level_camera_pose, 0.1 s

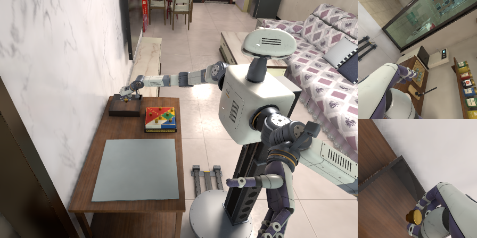R -341 977 1401, -10 94 34, -99 -6 -13, 11, tips 15 27 124, 16 63 125, 6 44 67, -10 37 59, -21 39 54. L 151 412 233, -92 7 -39, -39 -36 85, 96, tips 15 12 123, 21 -106 124, 4 -106 125, -13 -107 122, -28 -104 102. Base. Camera 1048, 3 63 78, 100 -5 0
R415744600490594534401494487011t500500500i500500500m500500500r500500500l500500500 L538603308408507461461464585096t500500500i500500500m500500500r500500500l500500500 B500500500

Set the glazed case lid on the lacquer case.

R415743600490594534401494487000t504532487i505470486
